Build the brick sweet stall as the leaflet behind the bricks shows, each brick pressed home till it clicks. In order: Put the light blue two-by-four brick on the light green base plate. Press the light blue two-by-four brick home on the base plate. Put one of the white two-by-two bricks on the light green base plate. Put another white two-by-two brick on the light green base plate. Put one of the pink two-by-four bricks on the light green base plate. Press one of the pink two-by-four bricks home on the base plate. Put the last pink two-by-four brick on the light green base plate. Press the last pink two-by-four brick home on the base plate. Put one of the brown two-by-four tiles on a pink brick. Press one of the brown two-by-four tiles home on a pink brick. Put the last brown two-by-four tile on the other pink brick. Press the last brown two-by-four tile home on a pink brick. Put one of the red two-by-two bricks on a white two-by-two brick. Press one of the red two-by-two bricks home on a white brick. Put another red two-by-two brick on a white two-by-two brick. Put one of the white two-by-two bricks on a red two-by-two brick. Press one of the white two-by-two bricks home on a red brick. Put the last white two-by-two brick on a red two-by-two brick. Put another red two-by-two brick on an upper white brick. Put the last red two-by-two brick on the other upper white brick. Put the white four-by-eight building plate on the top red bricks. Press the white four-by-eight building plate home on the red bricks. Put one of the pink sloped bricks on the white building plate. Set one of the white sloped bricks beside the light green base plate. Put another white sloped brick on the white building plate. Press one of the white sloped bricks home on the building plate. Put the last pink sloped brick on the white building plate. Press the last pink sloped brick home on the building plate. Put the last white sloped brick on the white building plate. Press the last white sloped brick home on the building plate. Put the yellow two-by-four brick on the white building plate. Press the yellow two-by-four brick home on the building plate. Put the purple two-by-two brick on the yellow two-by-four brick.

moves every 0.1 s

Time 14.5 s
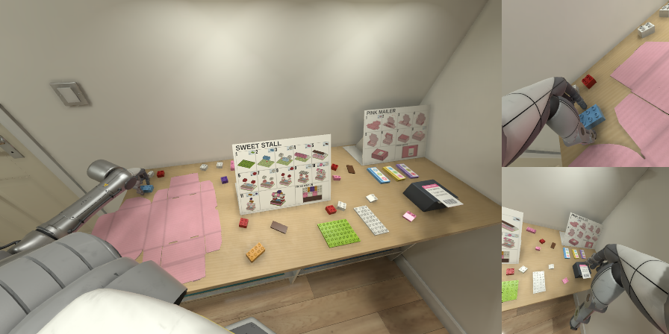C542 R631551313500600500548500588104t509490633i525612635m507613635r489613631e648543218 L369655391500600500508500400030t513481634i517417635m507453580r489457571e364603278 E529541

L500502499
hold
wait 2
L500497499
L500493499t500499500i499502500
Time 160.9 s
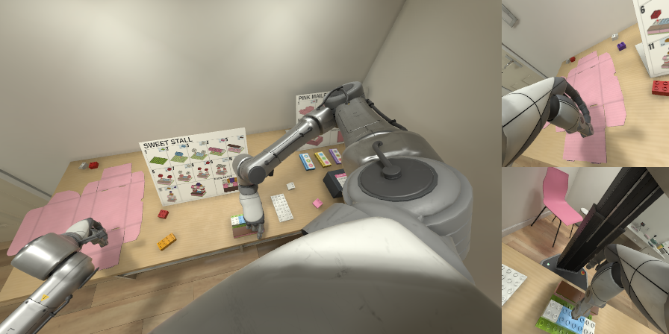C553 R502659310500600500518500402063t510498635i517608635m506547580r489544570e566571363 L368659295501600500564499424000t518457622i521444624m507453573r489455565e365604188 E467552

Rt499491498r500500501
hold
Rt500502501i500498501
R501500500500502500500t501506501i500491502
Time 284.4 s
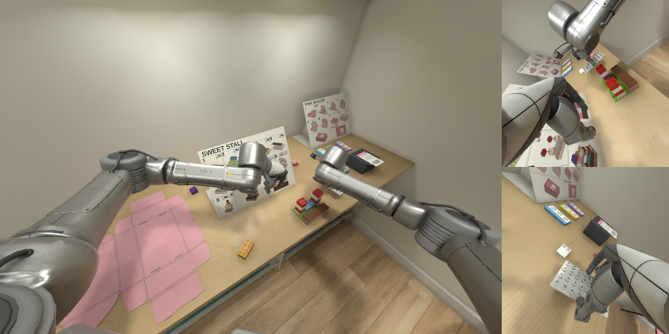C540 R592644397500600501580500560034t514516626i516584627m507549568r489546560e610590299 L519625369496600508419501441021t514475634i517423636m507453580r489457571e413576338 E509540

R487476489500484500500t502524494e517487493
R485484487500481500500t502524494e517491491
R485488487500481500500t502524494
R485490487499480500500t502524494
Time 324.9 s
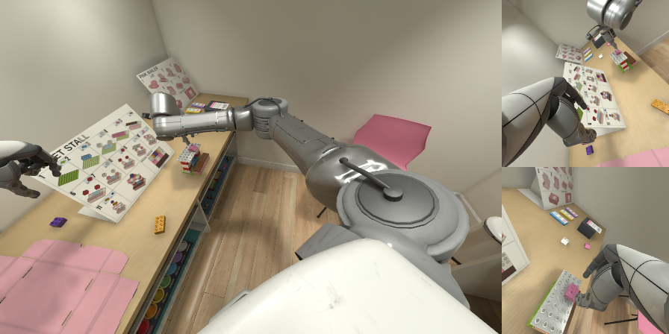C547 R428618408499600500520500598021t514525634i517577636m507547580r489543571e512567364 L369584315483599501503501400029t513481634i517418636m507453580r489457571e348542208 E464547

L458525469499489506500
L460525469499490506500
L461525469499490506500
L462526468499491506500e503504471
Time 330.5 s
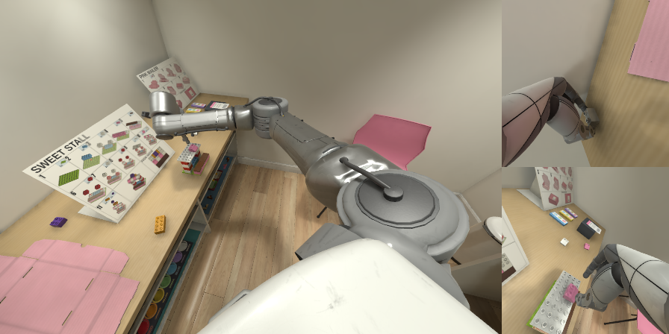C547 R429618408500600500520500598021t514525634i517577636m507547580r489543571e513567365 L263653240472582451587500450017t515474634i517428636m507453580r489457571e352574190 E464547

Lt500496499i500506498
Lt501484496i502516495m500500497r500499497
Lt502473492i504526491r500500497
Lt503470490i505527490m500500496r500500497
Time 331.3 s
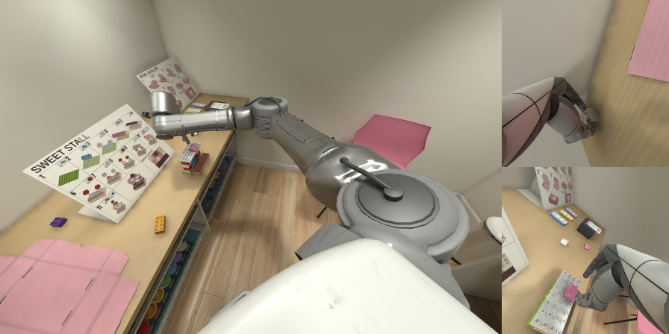C547 R428618408500600500520500598021t514525634i517577636m507547580r489543571e513567365 L263653240472582451587500450014t515472634i516431635m507453574r489456566e352574190 E464547

Lt503471490m500500497r500499497
L502497499t503471490m500500497r500499497
L504493500t503472490m500500497r500499497
L507486501t504472490m500499497
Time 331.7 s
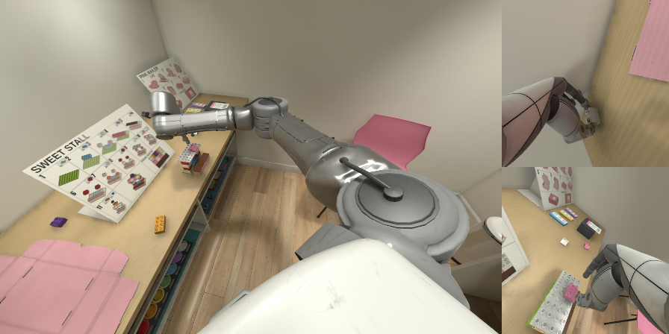C547 R428618408500600500520500598021t514525634i517577636m507547580r489543571e513567365 L264651240471582451587500450013t515471634i525431636m507453570r489455561e352573189 E464547

L517479501500499500500t504472490i497528488r500499498
L528476502500498500500
L538473502500497500500e500479484
L543471503500497500500e500477485
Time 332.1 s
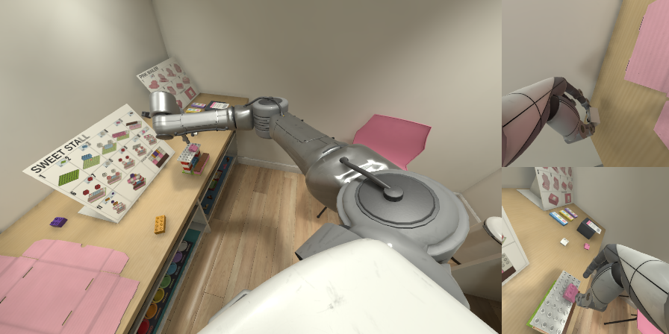C547 R429618408500600500520500598021t514525634i517577636m507547580r489543571e513567365 L275642241472582451588501452013t515471633i526431636m507452568r489454560e352566182 E464547

L546470504500497499500t506472490i496529487m500499499r500499500
L546470504500496499500
L546469504499496499500t507472490
L546468504499496499500t508471490i505527490
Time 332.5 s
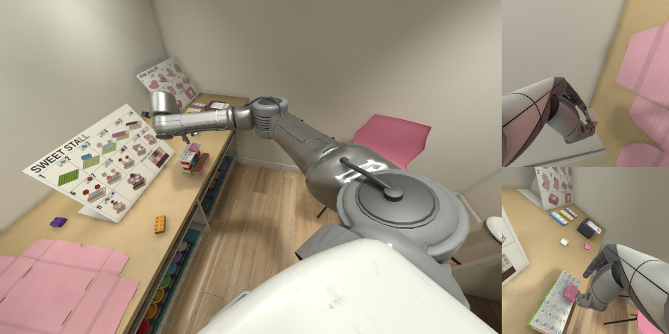C547 R428618408500600500520500598021t514525634i517577636m507547580r489543571e512567365 L294630243474583450590501456014t515472634i516430635m507451567r489453560e353557176 E464547

L547468504499496499500t508471490
L547468504t508471490
L546469504499497499500t508471490i504528489
L546469504499496499500t507471490e498488504
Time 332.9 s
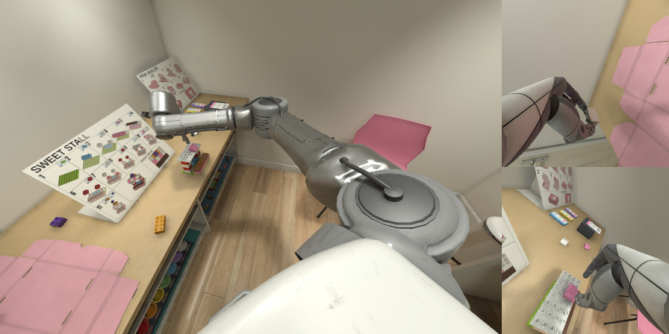C547 R428618408500600500520500598021t514525634i517577636m507547580r489543571e512567365 L312617244477583449591501459014t515471634i518430636m507451567r489453560e353551173 E464547

L544470504499496499500t507471490
L542472504499496499500t508471490
L537476503500497499500t508471490
L532479503500497499500t508471490
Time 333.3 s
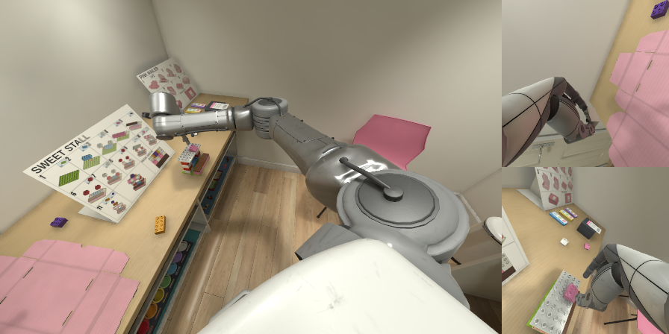C547 R428618408500600500520500598021t514525634i517577636m507547580r489543571e512567365 L328607245479583448593500463014t515471634i518430636m507451567r489453560e353547174 E464547

L525483502t508471490
L519487502t508471490
L511492501499499500500t508471490
Lt508471490
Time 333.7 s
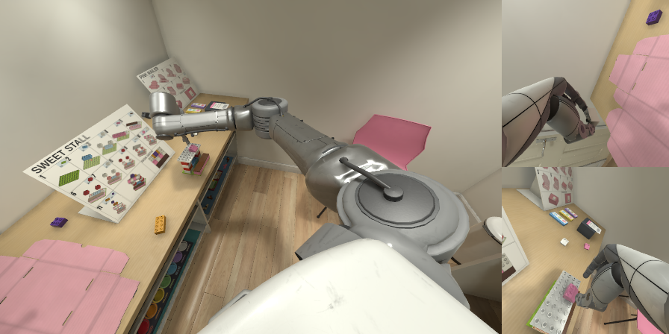C547 R428618408500600500520500598021t514525634i517577636m507547580r489543571e512567365 L334603246480583447594500465014t515471634i518430636m507451567r489453560e352547176 E464547

Lt508471490
Lt508471490
Lt508471490
R502495500 L502495500t509471490
R502488500e496489499 L502488500t509471490e499490503
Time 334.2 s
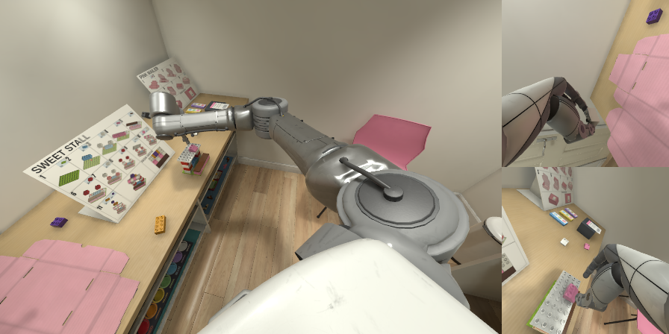C547 R428618408500600500520500598021t514525634i517577636m507547580r489543571e512567365 L334603246480583447594500465014t515471634i518430636m507451567r489453560e352547177 E464547

R501480500e496479499 L501479500t509471490e499480503
R502474499e496474499 L501473499t509471490e499475502
R502471499e496474499 L502470499t509471490e499475502
R502470499e496474499 L502470499t509471490e499476502
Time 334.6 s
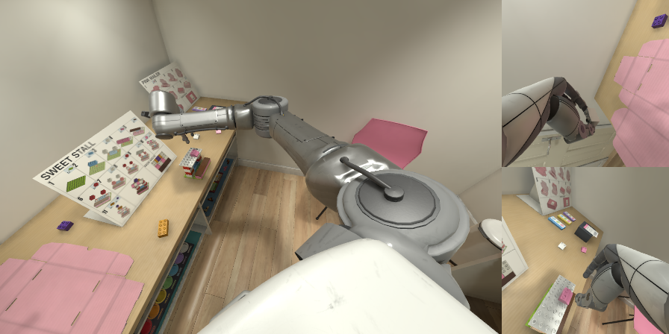C547 R428617408500600500520500598021t514525634i517577636m507547580r489543571e512566365 L334602246480583447594500465014t515471634i518430636m507451567r489453560e352546177 E464547

R502473500e496475499 L501472500t509471490e499477503
R502475500e496477499 L501475500t509471490e499478503
R501476500e496477499 L502476500t509471490e499478503
R501476499e496477499 L502476500t509471490e499479503
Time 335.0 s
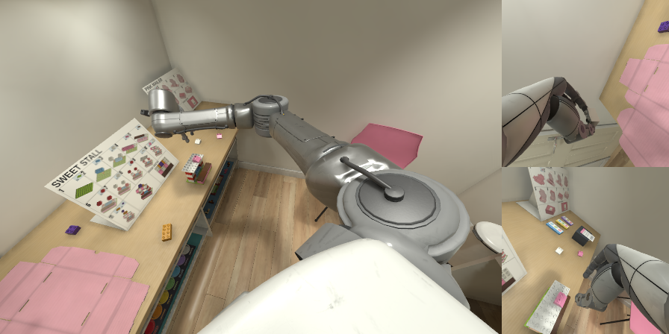C547 R428616408500600500520500598021t514525634i517577636m507547580r489543571e512566365 L334601246480583447594500465014t515471634i518430636m507451567r489453560e353545176 E464547

R502479499e496479499 L502478500t509471490e499480503
R502485499e496484498 L502485500t510471490e499485503
R502494500e495492499 Lt510471490
L501498500t510471490
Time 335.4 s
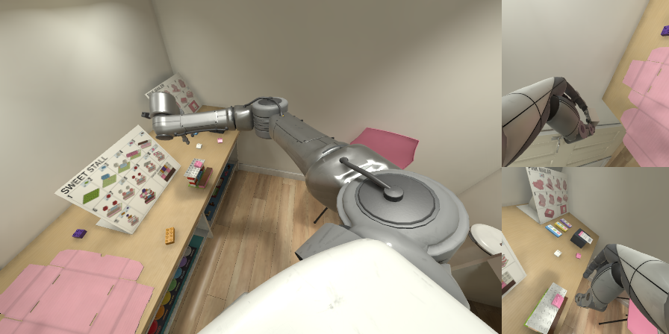C547 R428618408500600500520500598021t514525634i517577636m507547580r489543571e512567365 L334603246480583447594500465014t515471634i518430636m507451567r489453560e352547177 E464547

Lt510471490
R501497500500500500500 Lt510471490
R502498499 L502498499t510471490
Lt510471490
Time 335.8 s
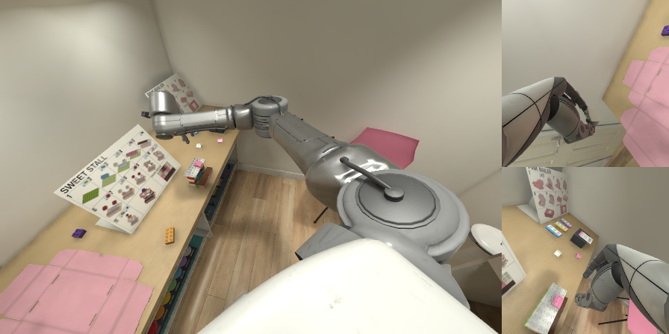C547 R428618408500600500520500598021t514525634i517577636m507547580r489543571e512566365 L334603246480583447594500465014t515471634i518430636m507451567r489453560e352546177 E464547

Lt510471490 B504497500
Lt510471490 B510492500
Lt510471490 B518486500
Lt510471490 B525481500
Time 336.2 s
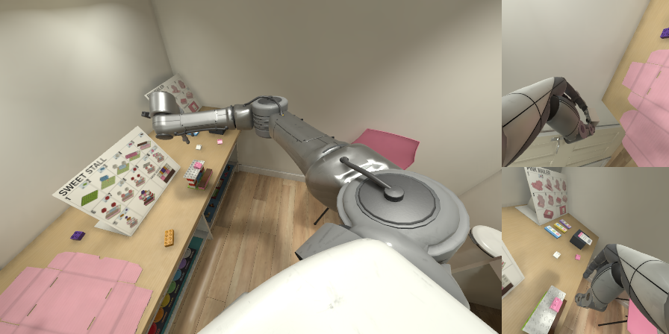C547 R428617409500600500520500598021t514525634i517577636m507547580r489543571e512567367 L334603247480583447594500465014t515471634i518430636m507451567r489453560e352547179 E464547

Lt510471490 B532477501
Lt511471490 B537472501
Lt511471490 B542468500
Lt511471490 B546465500
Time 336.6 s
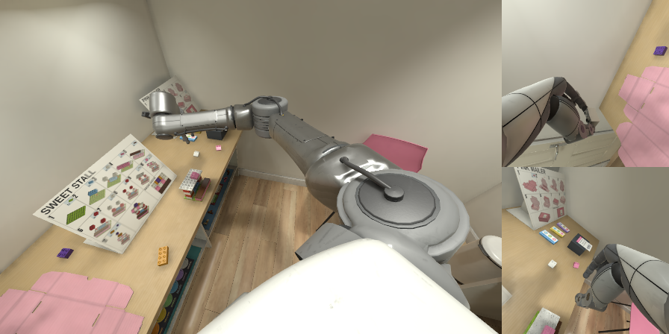C547 R428618408500600500520500598021t514525634i517577636m507547580r489543571e513566365 L334603247480583447594500465014t515471634i518430636m507451567r489453560e353547178 E464547

Lt511471490 B550463501
Lt511471490 B552461501
Lt511471490 B554459500
Lt511471490 B555459500
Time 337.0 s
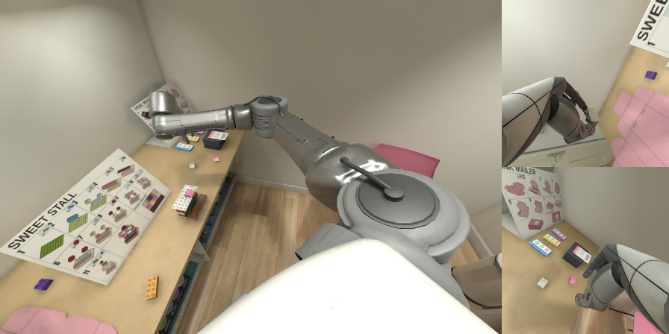C547 R428618408500600500520500598021t514525634i517577636m507547580r489543571e512566365 L334603247480583447594500465014t515471634i518430636m507451567r489453560e352546177 E464547

Lt511471490 B554459501
Lt511471490 B553460501
Lt511471490 B550462500
Lt511471490 B546465500
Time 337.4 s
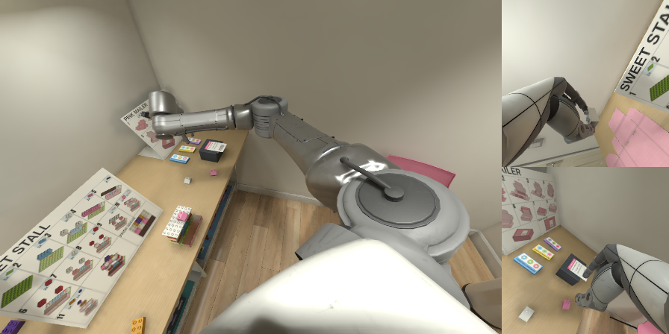C547 R428618408500600500520500598021t514525634i517577636m507547580r489543571e512566364 L334603246480582447594500465014t515471634i518430636m507451567r489453560e352546176 E464547

Lt512471490 B541469500
Lt512471490 B537473501
Lt512471490 B531477501
Lt512471490 B524481500
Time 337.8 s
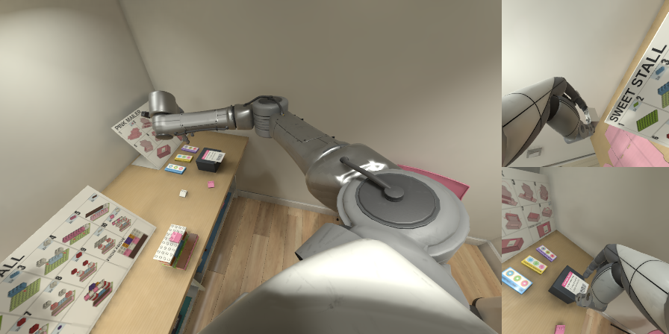C547 R428618408500600500520500598021t514525634i517577636m507547580r489543571e512566364 L334603246480582447594500465014t515471634i518430636m507451567r489453560e352546176 E464547

Lt512471490 B517486500
Lt512471490 B510492500
Lt512471490
Lt512471490
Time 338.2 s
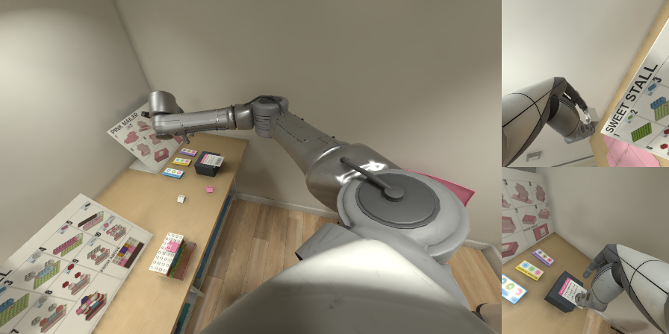C547 R429618407500600500520500598021t514525634i517577636m507547580r489543571e512566364 L335602246480582447594500465014t515471634i518430636m507451567r489453560e352546175 E464547

Lt512471490
Lt512471490
Lt512471490
Lt512471490
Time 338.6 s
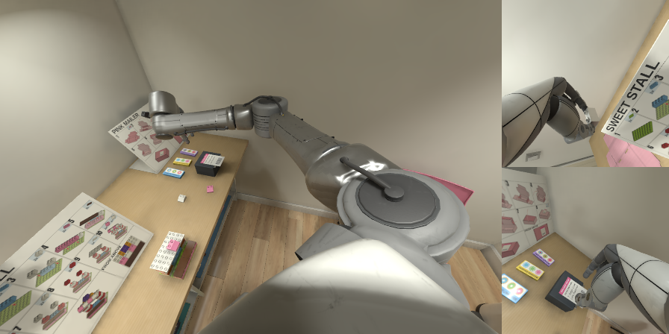C547 R428618408500600500520500598021t514525634i517577636m507547580r489543571e512566365 L334603246480583447594500465014t515471634i518430636m507451567r489453560e353546177 E464547

Lt513471490
Lt513471490
Lt513471490
Lt513471490
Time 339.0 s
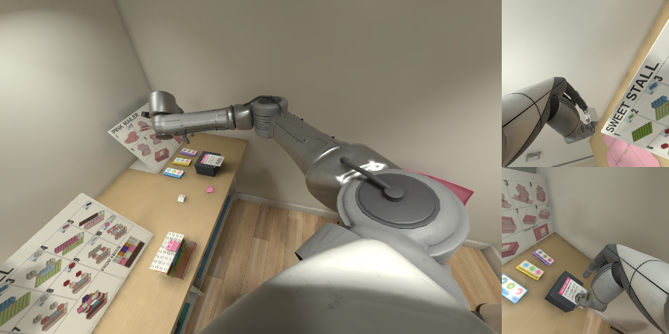C547 R428617408500600500520500598021t514525634i517577636m507547580r489543571e512566365 L334603246480583447594500465014t515471634i518430636m507451567r489453560e352546177 E464547

Lt513471490
Lt513471490 E512503
Lt513471490 E538509
Lt513471490 E572517
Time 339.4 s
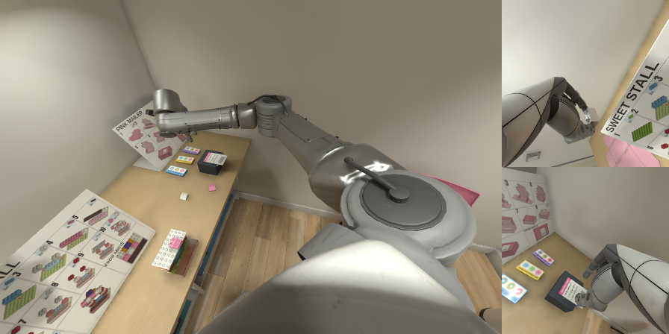C548 R436617411500600500524500597021t514525634i517577636m507547580r489543571e518566364 L335602253478583448592500461014t515471634i518430636m507451567r489453560e350546183 E466547

Lt513471490 E605525
Lt513471490 E631531
Lt513471490 E645535
Lt514471490 E644534
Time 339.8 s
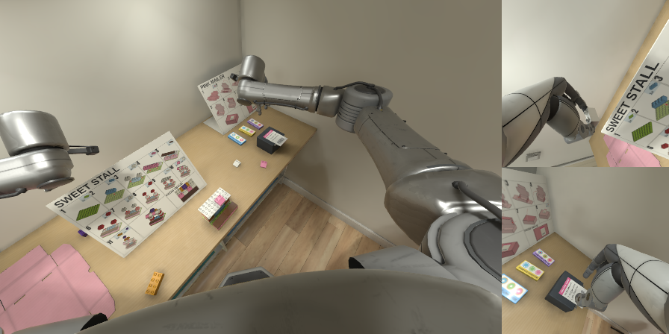C554 R525615420500600500566500575021t514525634i517577636m507547580r489543571e576564341 L363601327457583464563500423014t515471634i518430636m507451567r489453560e344544258 E494554

Lt514471490 E629531
Lt514471490 E603524
Lt514471490 E566516
Lt514471490
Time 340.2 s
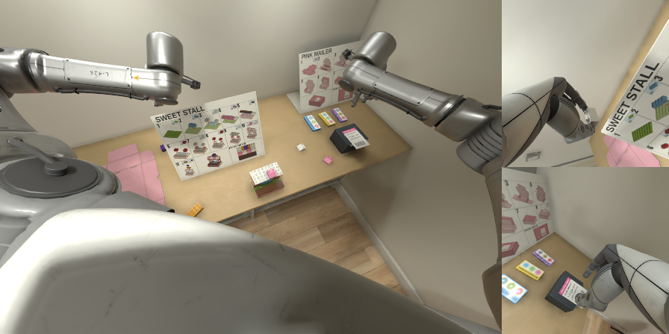C561 R607614388500600500593500536021t514525634i517577636m507547580r489543571e616563294 L420599380445583488521500402014t515471634i518430636m507451567r489453560e372543327 E521560

Lt514471490
Lt514471490
Lt514471490
Lt514471489
Lt514471489
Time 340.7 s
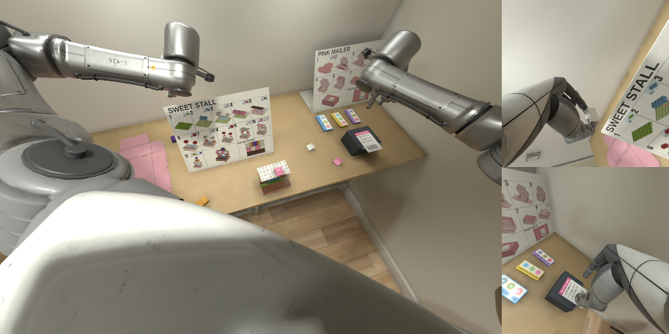C562 R614614383500600500595500532021t514525634i517577636m507547580r489543571e619562288 L427599383444583491516500401014t515471634i518430636m507451567r489453560e376542333 E524561

Lt514471489
L504496495500499500500t514471490
L508495490500497500500t514472490
Re498501501 L515502482500495500500t514472490e512507513
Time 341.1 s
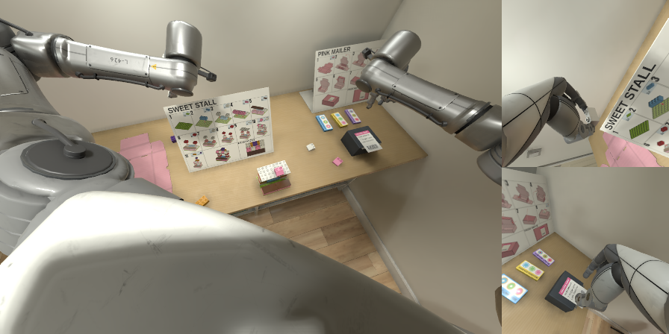C562 R614614383500600500595500532021t514525634i517577636m507547580r489543571e619562288 L429598381445583489519500402014t515471633i518430636m507451567r489453560e377543334 E524561

L521514476500494500500t515471490e521499519
L524526472500492500500t515471490e528489525
L526532469500491500500t515471490e535488529
L526535467499491500500t515472490e539495530
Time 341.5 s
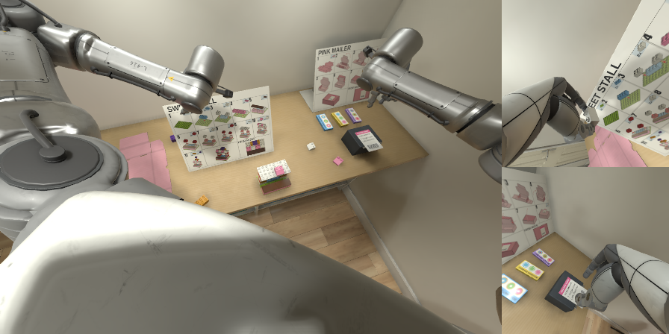C562 R614612383500600500595500532021t514525634i517577636m507547580r489543571e619562288 L439608369446583484530500405014t515471633i518429636m507451567r489453560e387539343 E524561

L525536466499492500500t515472490e541502529
L523538465500493500500t515472490e541509527
L523539466500493500500t515471490e543516525
L523539466499494499500t515471490e547514523
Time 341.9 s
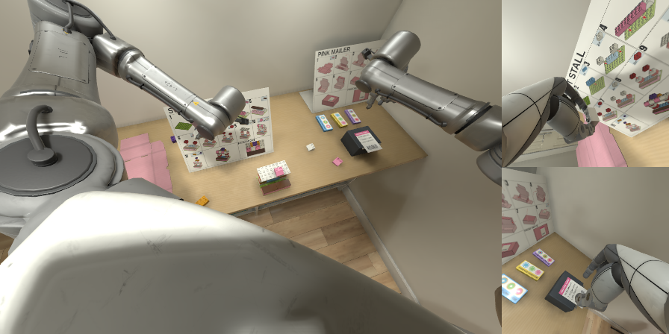C562 R614614383500600500595500532021t514525634i517577636m507547580r489543571e619562289 L449626356448582478539500408014t515471633i518429636m507451567r489453560e404544354 E524561

L523539466499495499500t515472490e551511521
L523538465500496499500t515472490e559507520
L523538464t515472490e564509517
L523535463500501500500t515472490e562515512
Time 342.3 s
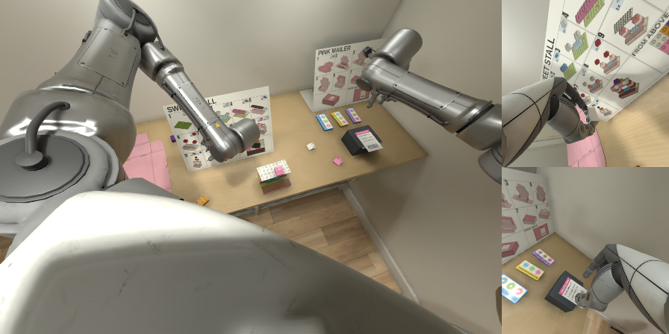C562 R614613383500600500595500532021t514525634i517577636m507547580r489543571e619562288 L457641341449583476543500410014t515471633i518430636m507451567r489453560e427547362 E524561

L524533462499504500500t515472490e555529505
L523534463499506499500t515472490e545539499
L520536466499507499500t515472490
L515535475500507499500t515472490
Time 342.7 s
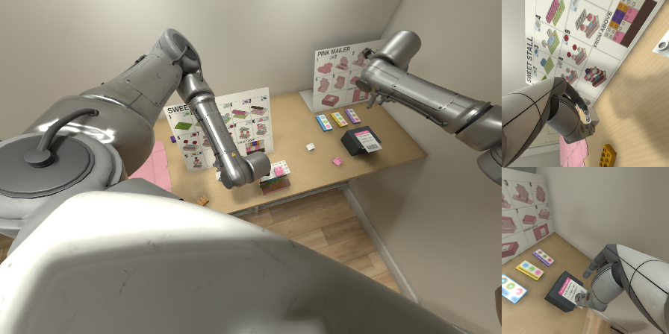C562 R614614383500600500595500532021t514525634i517577636m507547580r489543571e618562288 L466657327447582480534500406014t515471633i518430636m507451567r489453560e447563362 E524561

L509534484500505499500t515472490
L504528492t515472490
L501522496t515472490
L500513498t515472490
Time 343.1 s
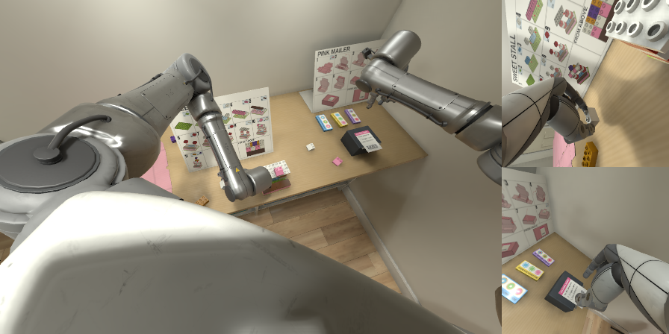C562 R614614383500600500595500532021t514525634i517577636m507547580r489543571e619562288 L468668324447582482532499405014t515471633i518430636m507451567r489453560e452574359 E524561

Lt515472490
Lt515472490
L499499500t515472490
Lt515472490
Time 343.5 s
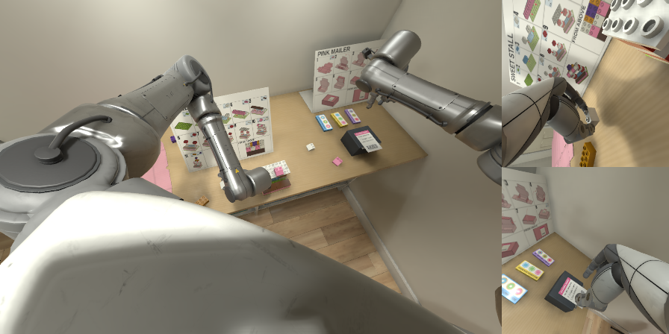C562 R614614383500600500595500532021t514525634i517577636m507547580r489543571e618562289 L468668325447583482532499405014t515471633i518430636m507451567r489453560e452575359 E524561

L502503500t515472490
L504507500501500500500t515472490
L505511500t515472490
L504512500501500501500t515472490e509507497
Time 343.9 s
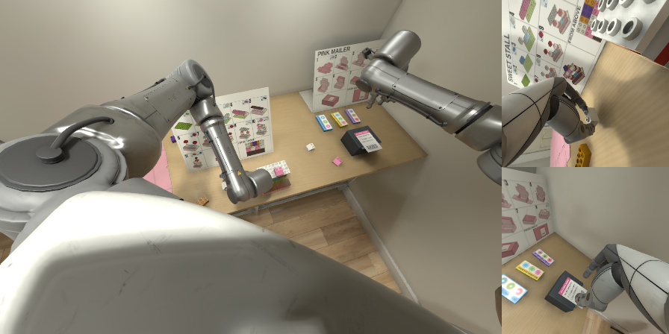C562 R614614383500600500595500532021t514525634i517577636m507547580r489543571e618562289 L470672325447583482532500405014t515471633i518430636m507451567r489453560e453577358 E524561

L503511500t515472490
L501509500501500500500t515472490
L499506499t515472490
L499504499t515472490
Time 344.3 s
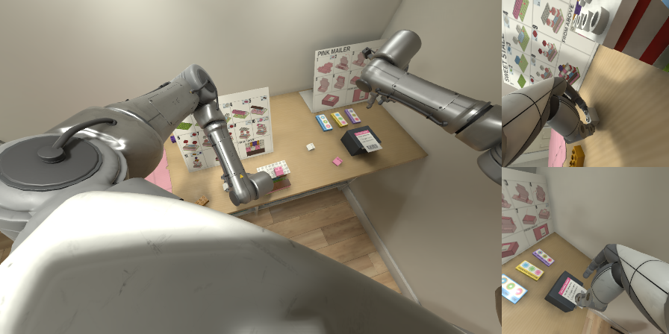C562 R614613383500600500595500532021t514525634i517577636m507547580r489543571e618562289 L470675325446583483532501405014t515471633i518430636m507451567r489453560e455580357 E524561

Lt515472490
L500500499t515472490
Lt515472490
Lt514472490
Lt514472490
Rt499497501i499504501 Lt514472490
Rt498488502i499514502 Lt514472490
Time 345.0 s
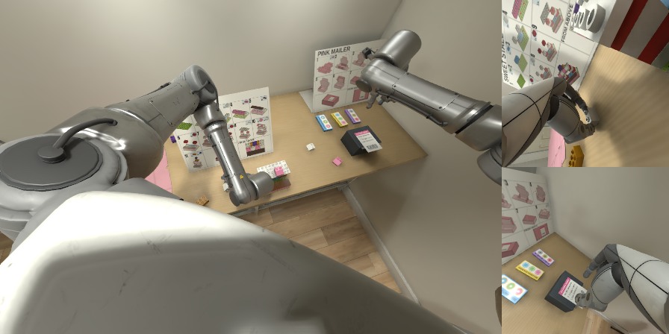C562 R614613383500600500595500532024t514523634i516579636m507547580r489543571e618562289 L470676325446583483532501405014t515471633i518430636m507451567r489453560e455580357 E524561

Rt496478502i499526501 Lt514472490
Rt496473499i501527498 Lt514472490
Rt497476497i501521496 Lt514472490
Lt514472490
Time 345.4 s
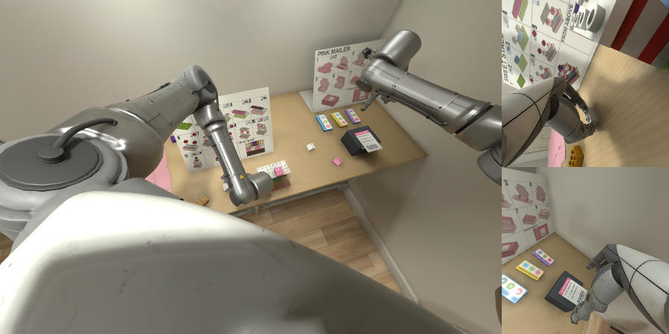C562 R614613383500600500595500532063t510497635i516605636m507547580r489543571e618562289 L470676325446583483532501405014t515471633i518430636m507451567r489453560e455580357 E524561

Lt514472490
Lt514472490
Lt512476492i502525490
Lt505490498i500511497
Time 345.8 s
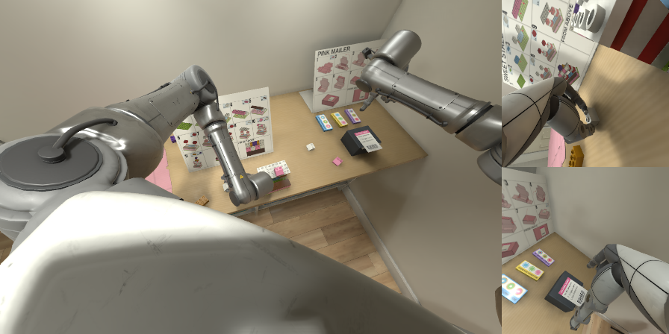C562 R614613383500600500595500532072t509490633i516609635m507547580r489543571e618562289 L470676325446583483532501405014t515471633i517429635m507451567r489453560e455580357 E524561

Lt500501500i501500500
Li502500500
Li501499500
Lt500500499
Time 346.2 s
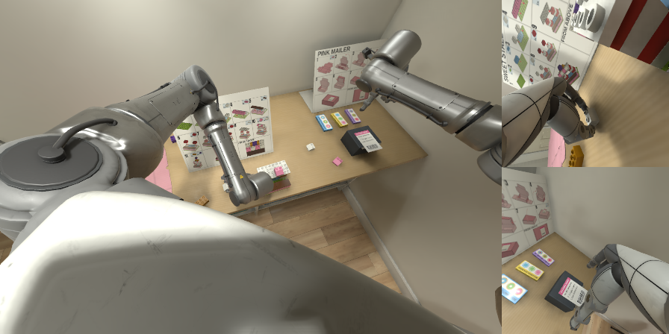C562 R614613383500600500595500532072t509490633i516609635m507547580r489543571e618562289 L470676325446583483532501405017t515473634i518427636m507451567r489453560e455580357 E524561

Lt500501500i501498500
Lt499505500i500494500m500501503r500501502
Lt499509501i500490500m500502507r500502506
Li499492500m500502508r500503507
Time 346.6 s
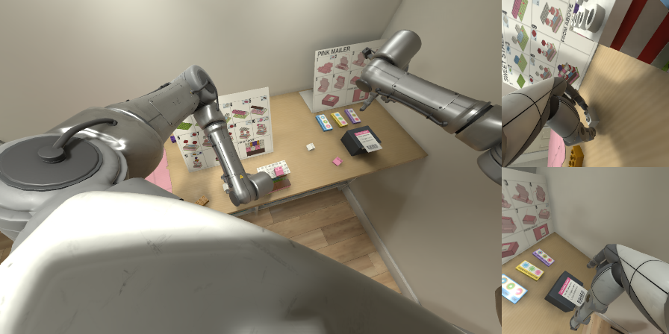C562 R614613383500600500595500532072t509490633i516609635m507547580r489543571e618562289 L470676325446583483532501405026t514479634i518420636m507453572r489455564e455580357 E524561

Lt499504500i498496499m500501508r500502507
Lt500501500m500500506r500501505
Rt501503501i500501500 Li499500500r500500504
R494504498500500499500t501507501i500497500 L499493499
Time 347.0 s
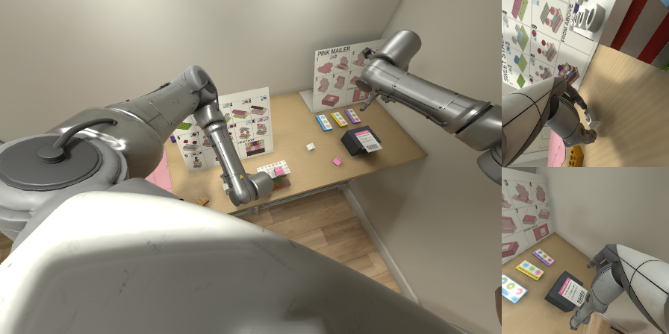C562 R614613383500600500595500532071t509491633i516609635m507547580r489543571e618562289 L470676325446583483532501405030t513481634i516417635m507453579r489456570e455580357 E524561

R486510497501500498500t502510501i500494500 L499485500m500500501
R477518497501501497500t502511500i500491500 L496478503
R469523496501501497500t502510500i500490500 L491475508
R462529496501501496500t502509498i500490498 L483473517e480468511
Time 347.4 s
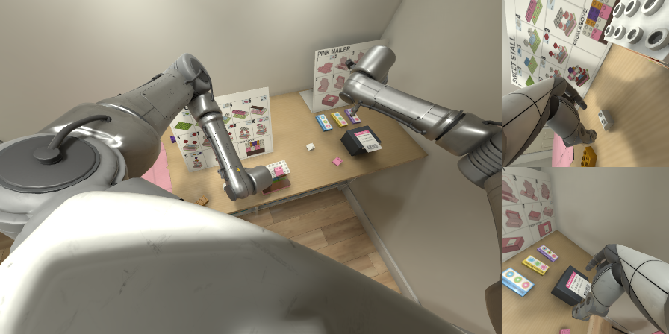C562 R604622382504600501595496531052t511504634i516598636m507547580r489543571e615567290 L468667328447583483532501405030t513481634i516417636m507453580r489456571e452574359 E524561

R457534495502501495500t502510495i500489494 L475474526e471462511
R455536495502501494500t503510491i500489490 L470473531e464459509
R454537494502501494500t503510490i500490490 L469473531e461459506
R455537494502501494500t502508495i500498499 L471474530
